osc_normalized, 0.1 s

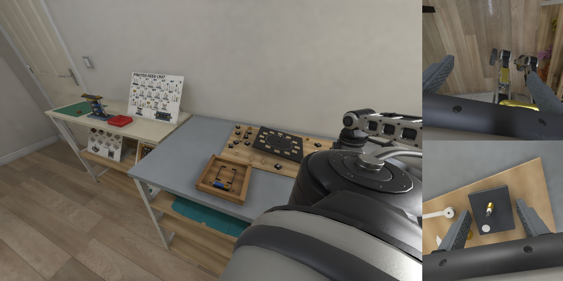R -28 -686 30, -20 -5 -98, -21 98 0, 68. L 360 279 317, 0 0 -100, 0 -100 0, 110. Base. Head -49 34. Camera 98 -66 429, 54 -62 -57, -75 -66 0

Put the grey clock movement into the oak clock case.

[0.000, 0.000, 0.000, 0.000, 0.000, 0.000, 0.50, 0.000, 0.000, 0.000, 0.000, 0.000, 0.000, -1.00, 0.000, 0.000, 0.000, 0.000, 0.000]
